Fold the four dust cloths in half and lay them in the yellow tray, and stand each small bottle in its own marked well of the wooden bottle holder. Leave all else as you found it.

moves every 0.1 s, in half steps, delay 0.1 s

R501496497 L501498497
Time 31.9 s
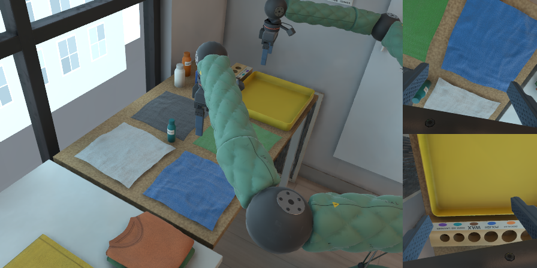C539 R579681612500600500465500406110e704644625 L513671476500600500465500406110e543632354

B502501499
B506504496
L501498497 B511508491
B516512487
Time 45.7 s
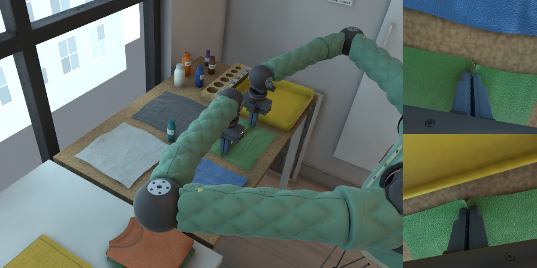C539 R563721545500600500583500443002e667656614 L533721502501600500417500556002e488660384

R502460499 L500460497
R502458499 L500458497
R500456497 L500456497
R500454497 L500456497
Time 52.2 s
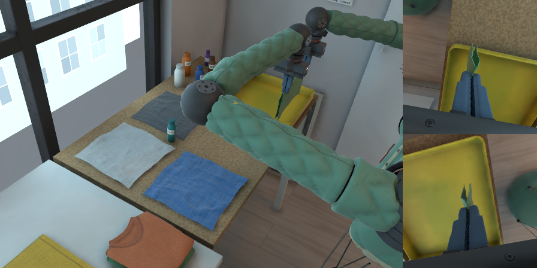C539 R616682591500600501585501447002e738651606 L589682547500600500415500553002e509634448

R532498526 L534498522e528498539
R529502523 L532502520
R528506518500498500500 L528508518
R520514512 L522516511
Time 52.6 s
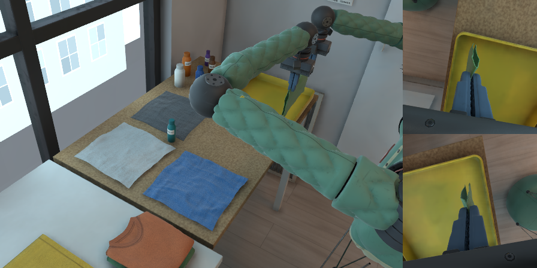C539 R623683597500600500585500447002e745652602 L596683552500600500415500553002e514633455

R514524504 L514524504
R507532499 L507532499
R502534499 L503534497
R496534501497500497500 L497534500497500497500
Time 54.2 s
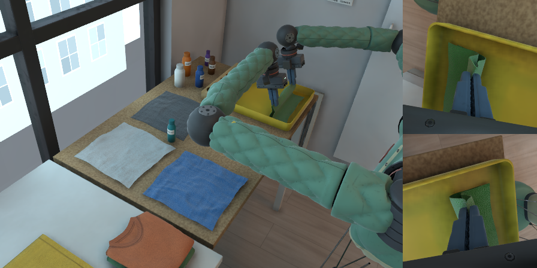C539 R612708607529594482580466451002e724653611 L585708562530594482420535549002e514660457

R482526510493500485500 L481528511491500486500
R485526507493500488500 L484526508493500488500
R487524506494500489500 L487524506495500491500e513526513
R488518505496500493500 L491520502496500493500
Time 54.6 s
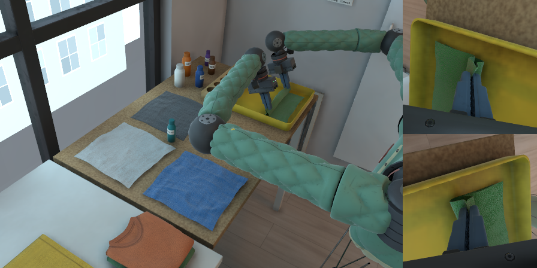C539 R608715609539589476576455453002e714655613 L581715565539589476424546547002e515668459

R491514502498500494500 L494514502496500495500
R496510501 L496510501497500497500
R497504500499500498500 L497504500
L499500498499500498500
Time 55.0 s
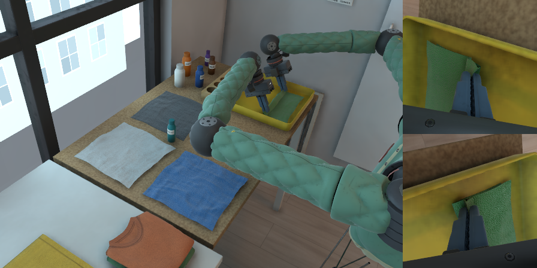C539 R606719610542587474574451454002e709656614 L579719566542587474426549545002e516671459

hold
hold
hold
R499496498499500498500 L499496498
R496494501 L496496501
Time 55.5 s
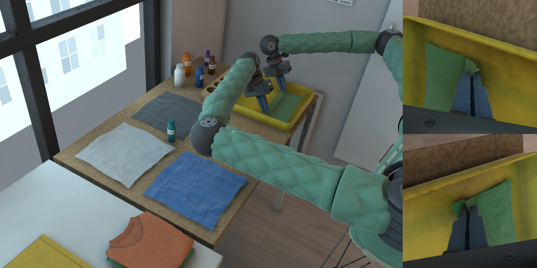C539 R606719610542587474574450454002e709656614 L579719566542587474426550545002e517671459

R493492504500500497500 L491494502500500497500
R488492505499500496500 L488492505499500496500
R487492506497498497500 L487492506
R487492506497498497500 L487494506499500498500
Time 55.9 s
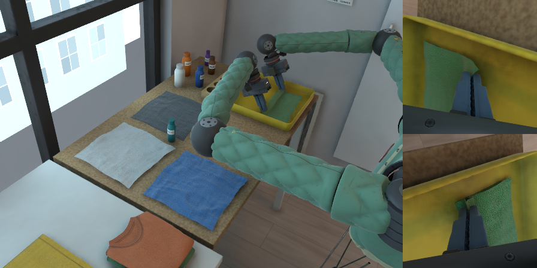C539 R604718611544585473573448455002e706656615 L577718567544586473427552545002e517672460

R488494505 L485496504499500498500
R487496506500500497500 L484498506497500497500
R488498507 L485498507
R487500506499500498500 L488500507499500498500
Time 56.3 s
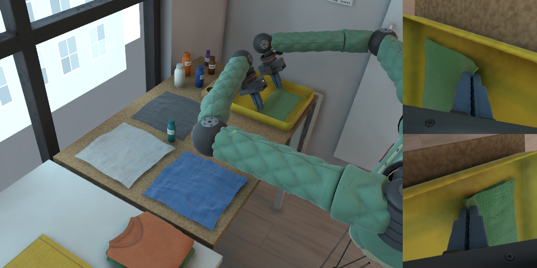C539 R601718613546584472572446456002e702656615 L574718569546584472428554544002e518672461

R490500503499500498500 L493500504
R494500502 L496500501
hold
L500496497
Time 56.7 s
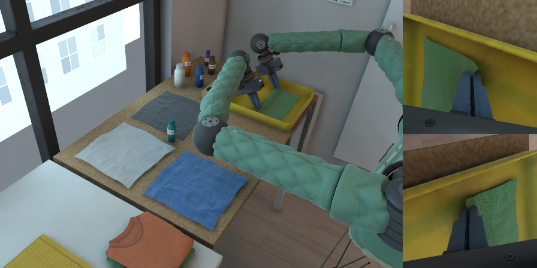C539 R599719615547584472572445457002e699657615 L572719570546584472428554544002e519672462

hold
hold
R500496497500500500516 L500498497502500499517
hold
hold
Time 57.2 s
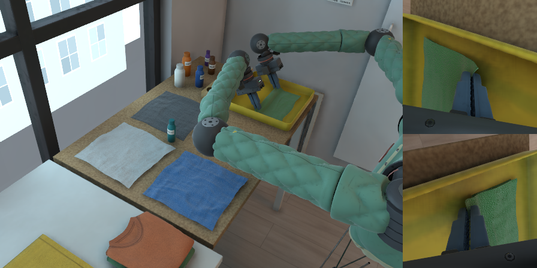C539 R599719615547584472572445457015e699657615 L572719570546584472429554544002e518673461

hold
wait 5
R499494498 L499494498
R496490501 L496492501
R488486505 L488486505e513492518
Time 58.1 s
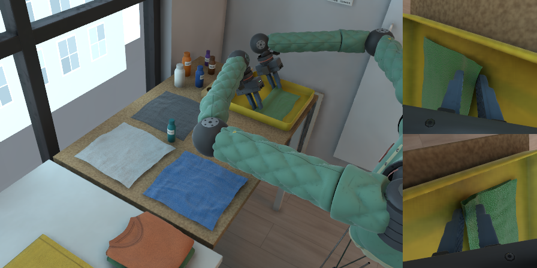C539 R599719615547584472572445457018e698657615 L572718570547584472429554544019e518673461

R485482507 L485482507
R484478508 L484478508
R482474507501500502500e471492503 L485476507501500502500
R485470504505500506500 L488470505504500507500
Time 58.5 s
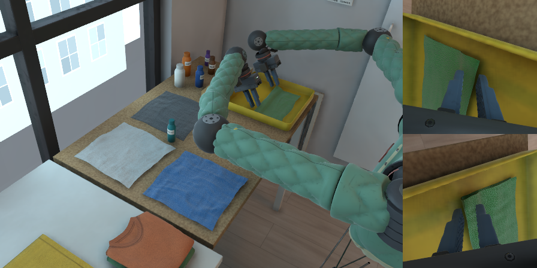C539 R596716617547584471572445457018e696656616 L569715572547584472429554544019e519670463

R493466504507500512500 L491466502507500512500
R497464503510500515500 L494462502510500515500
R497464500510500515500 L496464501510500515500
R494464499509500514500 L497464500509500514500e504468507
